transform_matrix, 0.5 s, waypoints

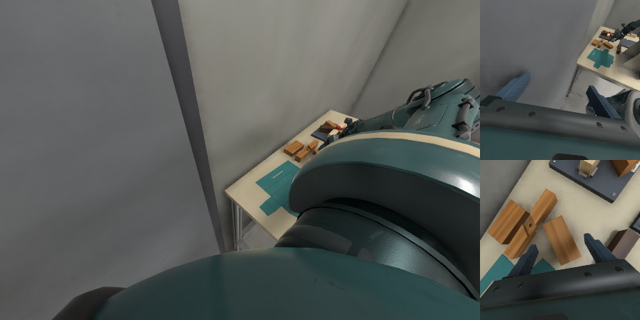R 245 -800 87, 37 -31 -87, -66 -75 -1, 90. L 331 250 399, 44 -77 -47, -89 -44 -12, 110. Base. Head -42 44. Camera 90 -55 604, 54 -48 -70, -67 -74 0
right matrix: 0.657 -0.656 0.370 0.245 -0.576 -0.754 -0.314 -0.800 0.486 -0.007 -0.874 0.087; gripper: 0.090
left matrix: 0.114 -0.890 0.442 0.331 -0.468 -0.441 -0.766 0.250 0.876 -0.119 -0.466 0.399; gripper: 0.110
base: 0.000 0.000 0.000
head: -0.731 0.769

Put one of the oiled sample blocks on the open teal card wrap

right matrix: 0.657 -0.657 0.371 0.256 -0.576 -0.754 -0.315 -0.809 0.487 -0.007 -0.874 0.019
